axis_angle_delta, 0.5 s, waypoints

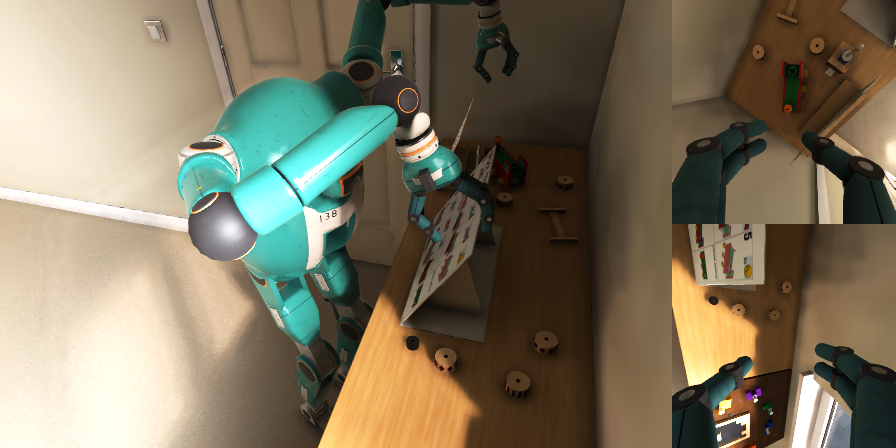R 498 -79 400, 41 13 -90, 79 45 43, 68, tips 0 -43 145, 12 42 146, -12 41 147. L 200 635 344, 13 20 -97, -58 -78 -24, 38, tips 0 28 146, 12 -26 146, -12 -27 146. Base. Camera 790 -620 907, -57 53 -62, 74 66 -11

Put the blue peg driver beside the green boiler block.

right position: 0.0 0.0 0.0; gripper: 6.8; thumb: 0.0 0.0 0.0; index: 0.0 0.0 0.0; middle: 0.0 0.0 0.0
left position: 0.1 -13.3 8.0; rotation: 0.61 -0.10 -0.79 25.2; gripper: 3.7; thumb: 0.0 0.0 0.0; index: 0.0 0.0 0.0; middle: 0.0 0.0 0.0
base: -0.2 -0.1 0.0
